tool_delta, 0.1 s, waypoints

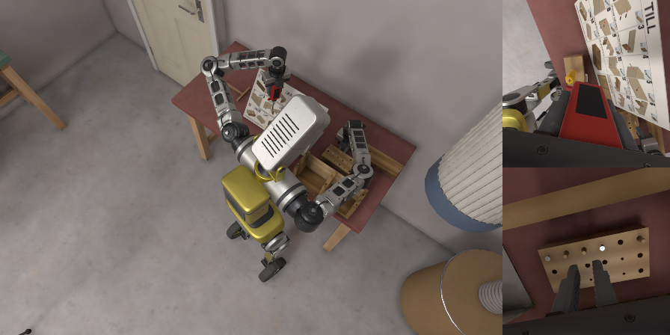R 443 1487 814, -1 100 -1, 78 0 -63, 18. L 83 1180 941, -2 100 0, 94 2 35, 42. Base. Camera 1580, -2 90 43, 100 2 0

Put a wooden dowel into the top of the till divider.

R506501514500501501500 L500499499500500500490 B500500500
